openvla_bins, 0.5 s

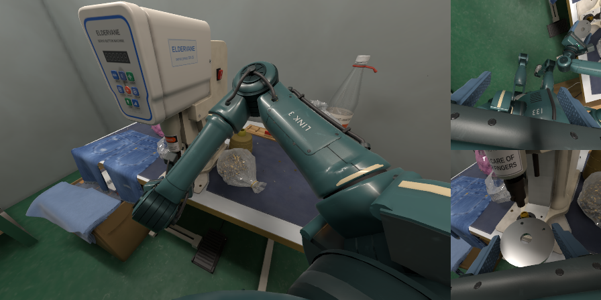R -154 90 481, -13 -9 99, 99 -10 13, 83. L -284 -80 33, 0 82 58, 85 -31 43, 110. Base. Head -32 35. Camera 1190, 0 -82 -57

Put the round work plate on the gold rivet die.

126 118 142 128 127 129 170 128 128 128 128 128 128 255 128 128 128 128 128
